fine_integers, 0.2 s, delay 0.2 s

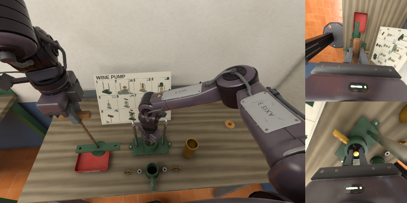R 462 -62 74, 0 0 -100, -78 -63 0, 17. L 405 156 431, 0 0 -100, 99 -10 0, 19. Base. Head -10 50. Camera 133 -13 782, 63 -12 -77, -18 -98 0
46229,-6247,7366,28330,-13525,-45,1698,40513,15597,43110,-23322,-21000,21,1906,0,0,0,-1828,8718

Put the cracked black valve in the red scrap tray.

46283,-6217,11806,28329,-13523,-47,1498,36856,18238,42132,-22762,-21639,42,0,-15,3,-1,-1824,8718
